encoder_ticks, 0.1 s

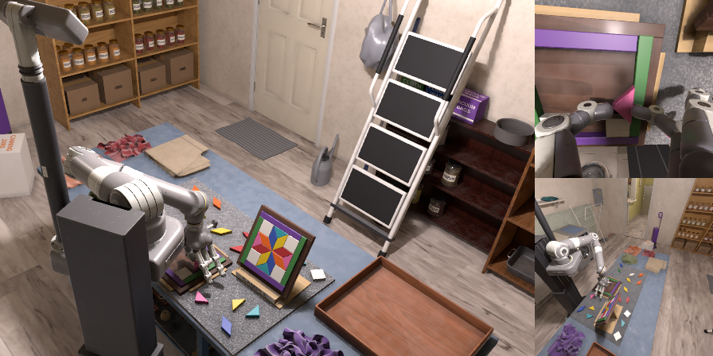R joints -66 98 -56 134 95 83 17, 361 -30 57, -3 -5 -100, -44 -89 6, 27, tips 0 -28 158, 30 111 168, 0 21 160, -30 111 167. Torso joints 980. Base. Camera -903 -674 1435, 79 25 -57, 34 -94 6
1301,3160,1415,3577,3126,2988,2245,27,0,-28,158,30,111,168,0,21,160,-30,111,167,980,0,0,2048

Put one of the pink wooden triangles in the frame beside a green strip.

1300,3164,1420,3575,3133,2986,2244,12,0,-27,157,30,118,163,0,18,159,-30,112,166,980,0,0,2048
